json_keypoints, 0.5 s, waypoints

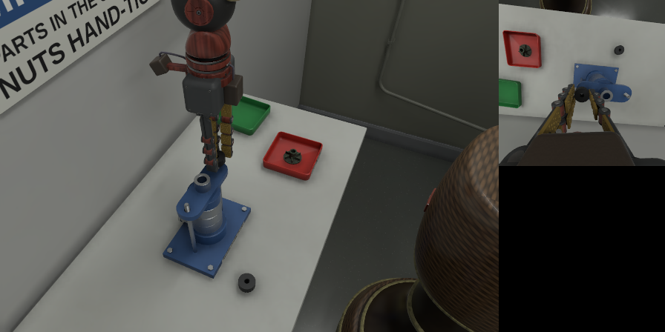R 554 328 180, 0 1 -100, -32 95 1, 30. Camera 229 692 670, 39 -56 -73, -82 -57 0
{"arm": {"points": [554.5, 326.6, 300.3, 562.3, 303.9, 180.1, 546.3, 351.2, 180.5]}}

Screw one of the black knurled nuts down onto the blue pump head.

{"arm": {"points": [554.2, 326.7, 294.6, 556.7, 305.6, 174.5, 551.6, 349.7, 174.8]}}
